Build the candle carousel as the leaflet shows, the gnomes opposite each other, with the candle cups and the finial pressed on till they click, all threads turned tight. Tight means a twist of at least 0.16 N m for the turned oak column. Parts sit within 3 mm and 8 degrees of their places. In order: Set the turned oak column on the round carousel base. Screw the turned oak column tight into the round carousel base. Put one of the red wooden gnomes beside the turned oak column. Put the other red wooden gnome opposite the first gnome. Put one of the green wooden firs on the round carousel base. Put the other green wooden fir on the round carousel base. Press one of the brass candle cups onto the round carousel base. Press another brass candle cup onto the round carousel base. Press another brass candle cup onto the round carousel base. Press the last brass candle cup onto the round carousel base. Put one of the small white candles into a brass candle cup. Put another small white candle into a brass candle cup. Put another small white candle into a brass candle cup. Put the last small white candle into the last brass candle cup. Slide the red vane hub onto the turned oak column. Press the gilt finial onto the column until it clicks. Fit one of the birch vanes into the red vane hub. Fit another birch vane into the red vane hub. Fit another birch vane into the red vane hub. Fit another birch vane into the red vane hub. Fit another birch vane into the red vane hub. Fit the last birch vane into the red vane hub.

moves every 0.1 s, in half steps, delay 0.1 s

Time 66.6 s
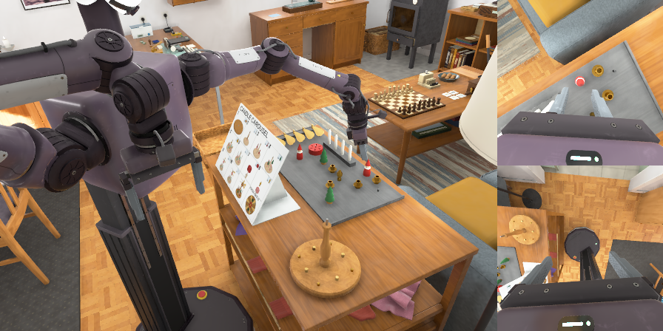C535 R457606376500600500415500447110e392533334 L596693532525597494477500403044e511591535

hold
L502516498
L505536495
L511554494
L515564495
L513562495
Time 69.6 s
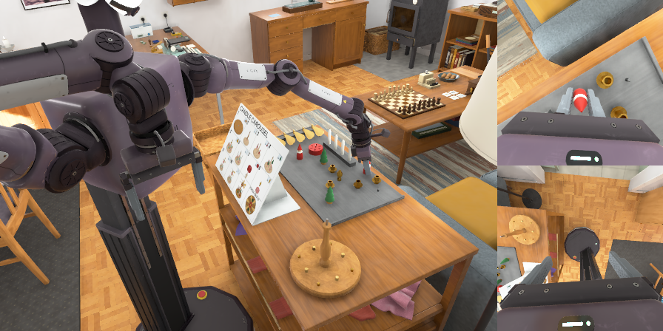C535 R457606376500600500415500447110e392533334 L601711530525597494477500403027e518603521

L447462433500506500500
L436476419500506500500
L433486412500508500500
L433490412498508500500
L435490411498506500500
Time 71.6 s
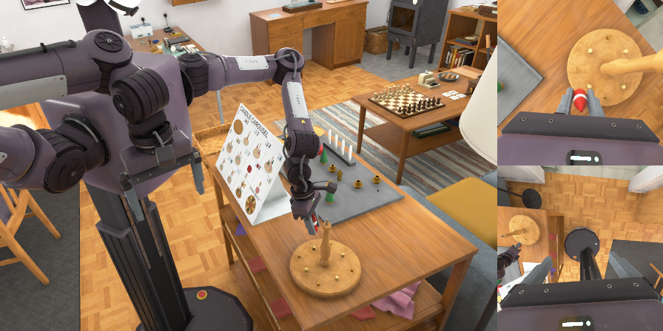C535 R457606375500600500415500447110e392533334 L534698441523597489454500411027e522595515

L490518492498502500500
hold
L498498502
hold
hold
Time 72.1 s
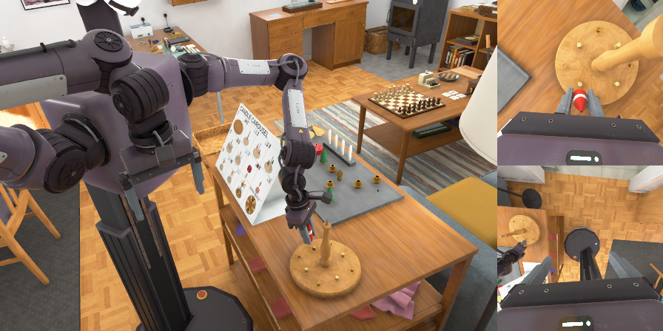C535 R457606376500600500415500447110e392533334 L531702438522597488453500412027e523598512

hold
L502500500
L502500502
hold
hold
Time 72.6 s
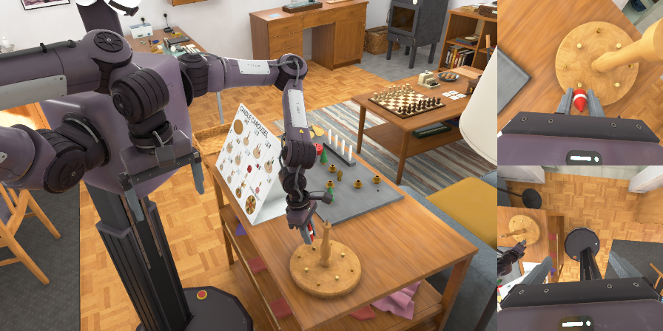C535 R457606375500600500415500447110e392533334 L532702438522597488453500412027e523598511

hold
L505504497
L511508494
L513512493
L513514493
L507514496
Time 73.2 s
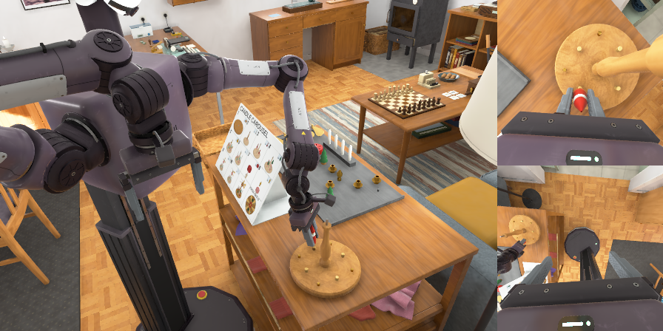C535 R457606375500600500415500447110e392533334 L534704437523597488453500412027e524599510

L502514500
L498512500
L498510500
L498508500
L498508500
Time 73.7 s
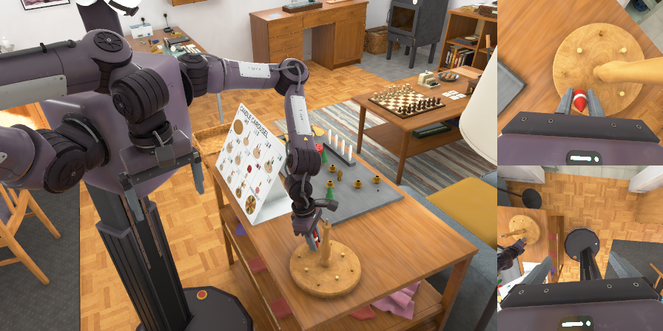C535 R457606375500600500415500447110e392533334 L535708436522597488453500412027e524600509

hold
hold
hold
hold
hold
L498506502
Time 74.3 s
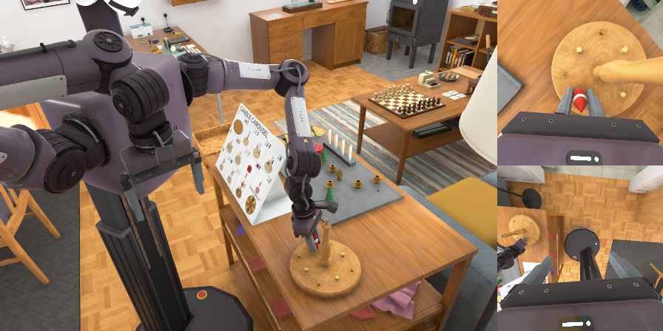C535 R457606375500600500415500447110e392533334 L535709436523597487453500412027e524601508

L498512502
L498510502
hold
hold
L498500502502500500512
hold
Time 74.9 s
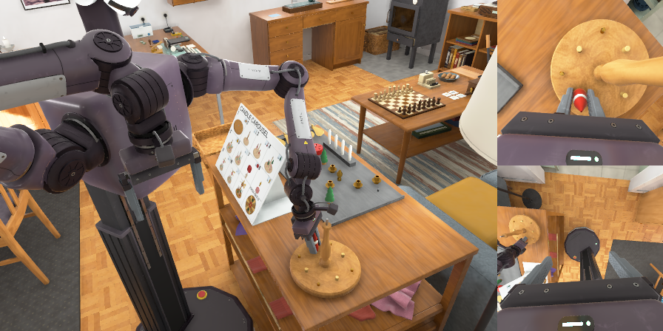C535 R457606375500600500415500447110e392533334 L535711436523597487453499412027e524602508

hold
hold
hold
hold
L496486501
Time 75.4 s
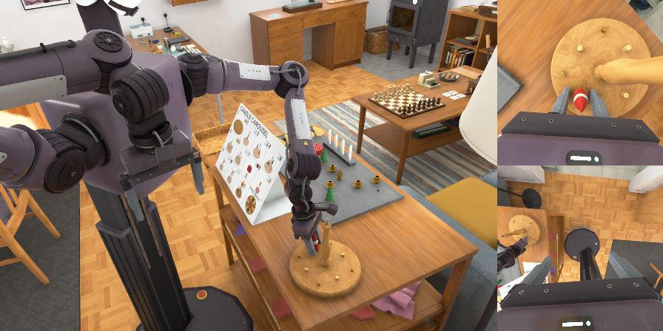C535 R457606375500600500415500447110e392533334 L535711436523597488453500412039e524602508

L491466504
L485442507
L479422508e501464522
L484416522500494500505e496460531
L492422542500486502500e489460543
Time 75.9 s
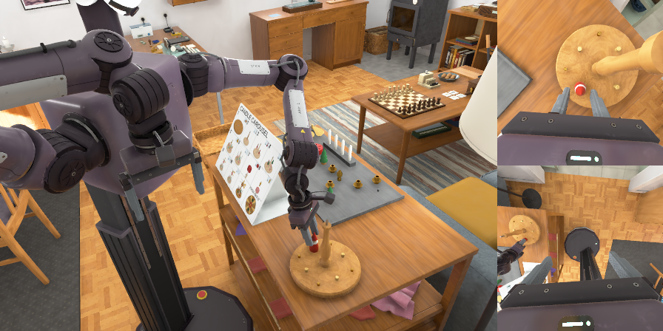C535 R457606375500600500415500447110e392533334 L532699437523597488453500412039e523597512

L503444565503480504500e480470553
L520472586503474505500
L529492598504472507500
L533502599501472506500
L533504597501472506500
